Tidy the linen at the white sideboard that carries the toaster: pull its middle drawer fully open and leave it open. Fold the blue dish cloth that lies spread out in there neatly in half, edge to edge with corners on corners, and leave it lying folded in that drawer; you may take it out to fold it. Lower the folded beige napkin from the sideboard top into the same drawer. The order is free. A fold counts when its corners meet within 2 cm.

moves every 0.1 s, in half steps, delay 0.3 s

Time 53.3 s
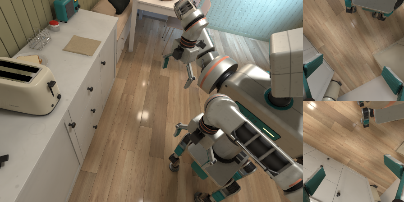C549 R548633405500600500562500421144e556586486 L562654324500600500562500422144e620596263

hold
R499506498 L500508500
R496520497501500497500e500510496 L499522498502500499500e496508495
R496538495503500496500e494530492 L496542497503500496500e488522488
R494556496503500496500e484556490 L496562497e480540481
R494568496503500496500e471578492 L496574497503500496500e475552477
R497566499e465588493 L500570500e475554477
R500556500e462586492 L501556502e476550478
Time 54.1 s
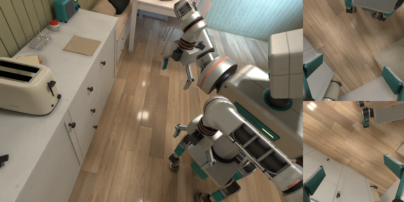C549 R548636404501600500562500421144e555588486 L562658324501600501562500422144e619598262

R502552499e462584490 L500552500e477548480
R499548498e463582487 L500546500e478546482
R500548500e459586484 L500546500e476548483
R501546502e456588484 L501544502e477548485
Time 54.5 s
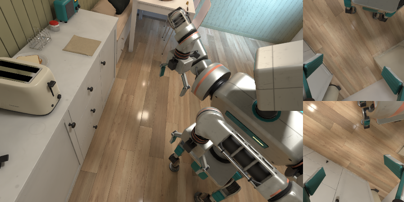C549 R547647404502600501562500421144e550601485 L562670324502600502562500422144e615607258

R501544502e455588482 L500544500e478546486
R504548503500500500500e453592481 L501546502e480544486
R504546503499500503500e455590482 L503544501498500501500e481542489
R504542503e463582483 L503536501496500502500e484536490
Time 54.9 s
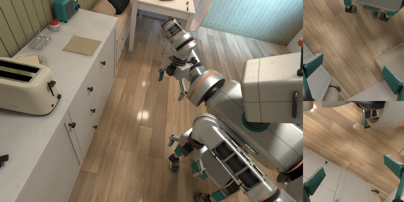C549 R547655404502600501562500421144e543616483 L561678323502600502562500422144e611615255

R504530503499500503500e475564486 L503524501497500504500e488528495
R504516505499500503500e488538493 L503508501497500504500e497510499
hold
R503500501 L501496502
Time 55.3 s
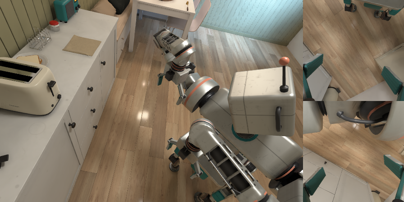C549 R548662404501600501562500421144e536631480 L562685324502600501562500422144e608622253

hold
R499504498
hold
hold
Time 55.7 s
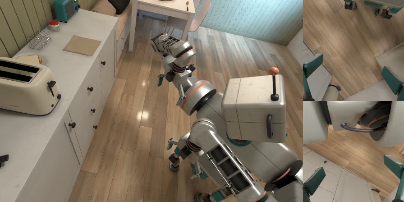C549 R548664405499600500562500421144e534636479 L562685324500600500562500422144e607623253

hold
R499502498499500498500
R497504495497502495500
R497504490495504494500
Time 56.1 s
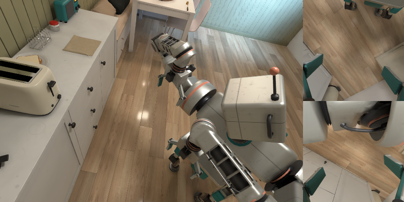C549 R548664405500600500562500421144e534636479 L562686324500600500562500422144e607623253

R495506485493508490500
R493508481491510487500
R493510477489512483500
R490514471488514479500
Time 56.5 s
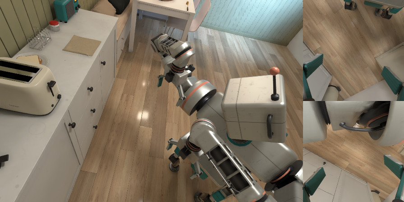C549 R548665404502600499561498421144e534637479 L562686324500600500562500422144e607623253

R490516467488518475500
R489516463486522471500
R487518460484526468500
R485520456483530461500
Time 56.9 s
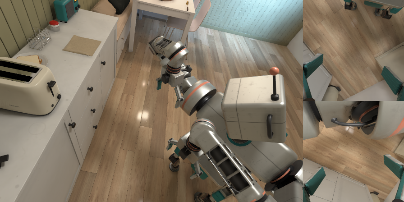C549 R547666400510599493555488417144e531641478 L562686324500600500562500422144e607623253

R483522452483534457500
R482522449483538452500
R479524448483542448500
R475524445485548443500e497600504
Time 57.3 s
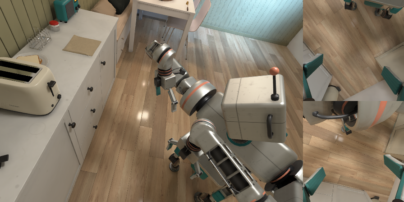C549 R545669394526595482540473412144e528650478 L562686324500600500562500422144e607623253

R469528446488554435500e510602506
R460530446490558429500e524600513
R453532450493564423500e534604515
R445538456495568418500e549604518
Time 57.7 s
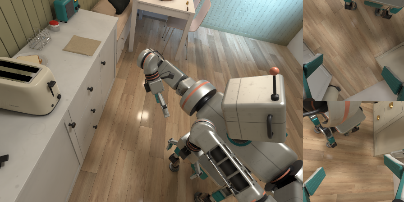C549 R542673385547581465508457410144e525664478 L562686324500600500562500422144e607623253

R434548461501570411500e560604522
R422558469502574405500e574600524
R413570482506576399500e589594527
R403586497508580394500e604586529
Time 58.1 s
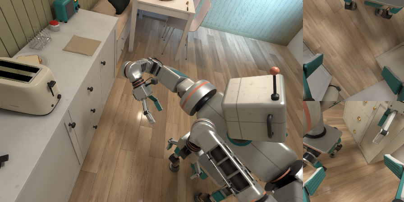C549 R534678376561555443458461418144e530681480 L562686324500600500562500422144e607623253

R395586509508580389500e608570529
R392564515504578391500e600552527
R387528515498574396500e585532523
R381500521490570398500e572518520
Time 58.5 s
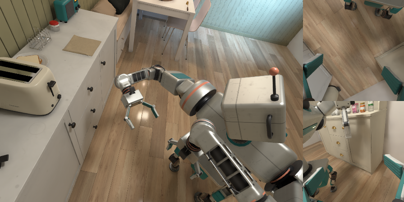C549 R520689372553523418416501446144e543696484 L562686324500600500562500422144e607623253

R373490531486568398500e562508518
R365496548479568394500e562506517
R359508567474568392500e562502517
R358524588469568391500e564500517
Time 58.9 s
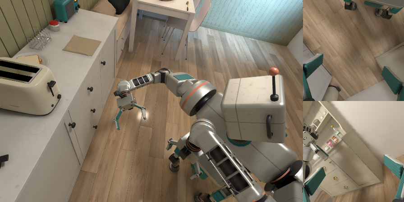C549 R502696375520500402418555483144e557703488 L562686324500600500562500422144e607623253

R363538607464568391500e562496517
R371550619459568393500e558496514
R381556621455566399500
R393558622453566405500
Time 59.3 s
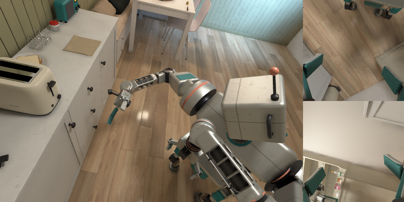C549 R479697385477487403463593497144e567703491 L562686324500600500562500422144e607623253

R407566619453564409500
R423576620453564414500
R442586622451562419500
R460594622450564422500
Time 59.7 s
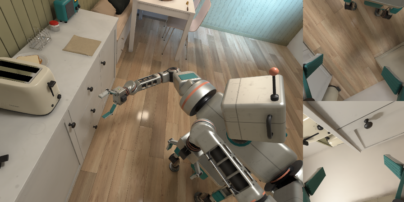C549 R459706405437492423517596477144e575702493 L562686324500600500562500422144e607623253

R477600621452564425500
R495604616453564427500e516488505
R510602607458562432500e513480509
R518594591460558437500e505484506
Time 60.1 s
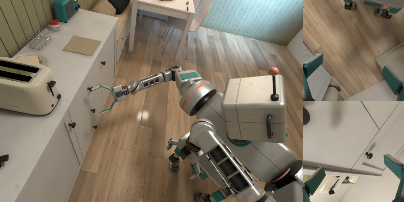C549 R448720426415511449544568441144e579699494 L562686324500600500562500422144e607623253

R520580568468554444500e489484505
R518566545474546451500e475484503
R516554523480540454500e466484503
R515544513482536460500
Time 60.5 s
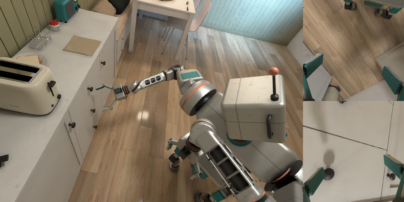C549 R448737444411537475538531413144e582697495 L562686324500600500562500422144e607623253

R520538508486532462500
R525536506489528463500
R529532504491526464500
R530528503493524468500
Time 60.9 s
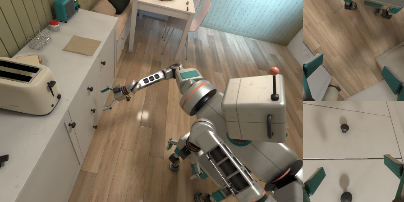C549 R451748451419558489520510403144e578695496 L562686324500600500562500422144e607623253

R530524501495522471500e470492497
R530520501496520473500e474494497
R527516500497518477500e474492497
R527514500498514479500e479490499
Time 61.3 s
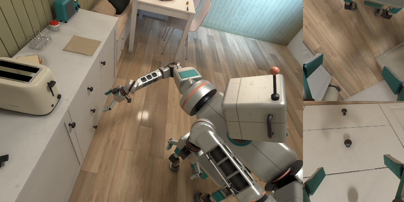C549 R455753452431572497505501400144e572692496 L562686324500600500562500422144e607623253

R524512499500512482500e479492497
R521510501501510484500e481492498
R516506501500508487500e483494497
R513504500501508488500
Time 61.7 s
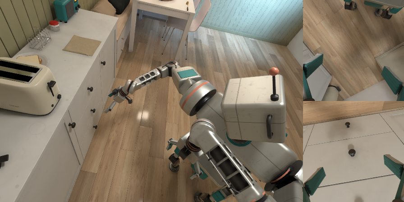C549 R460756452441581502494499400144e568691496 L562686324500600500562500422144e607623253

R509502500
R506502499
hold
hold
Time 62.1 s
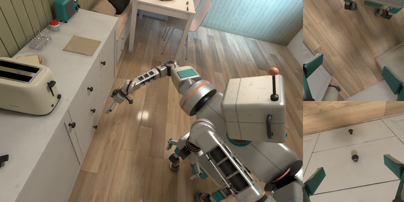C549 R463758452449586505489500401144e566690495 L562686324500600500562500422144e607623253

hold
R464528504499500498469
R428558508499500498460
R400580509499500498460
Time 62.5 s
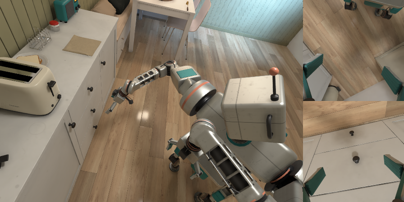C549 R464758452450586506488500401144e565690495 L562686324500600500562500422144e607623253

R393586510500500500460
R401582511
R410578511
R432564511501500502460e395440449
